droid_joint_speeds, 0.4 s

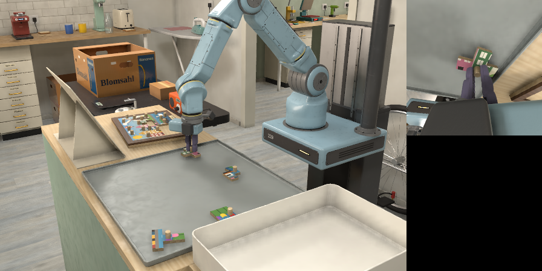R joints 0 39 -1 111 -8 35 -43, 540 -2 893, 0 0 -100, 54 -84 0, 11. Torso joints 542. Base. Camera 1135 1109 1417, -46 -81 -36, -86 50 -2

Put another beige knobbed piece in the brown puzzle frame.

[0.19, -0.19, 0.00, -0.06, -0.09, 0.29, -0.21, 1.00, 0.000, 0.000, 0.000, 0.000]
